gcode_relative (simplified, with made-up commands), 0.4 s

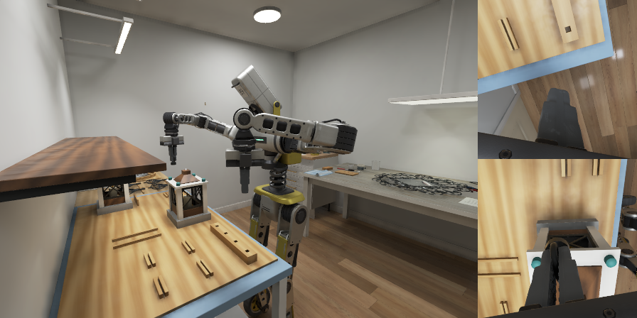R 468 -268 300, 0 0 -100, -98 -19 0, 5. L 433 336 285, 0 0 -100, -87 50 0, 0. Base. Camera 795 856 486, -54 -82 -17, -83 55 -1

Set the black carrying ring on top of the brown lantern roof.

T1 G91 G1 X-18.3 Y86.0 Z26.9 A0.2 B0.1 C-5.9 S0.0
